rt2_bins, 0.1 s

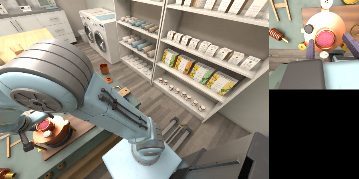R 430 373 178, 34 6 -94, 18 -98 0, 69. Base. Camera 0 134 643, 51 -43 -75, -65 -76 0

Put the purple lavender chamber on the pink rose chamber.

0 135 118 130 128 130 128 10 128 128 128
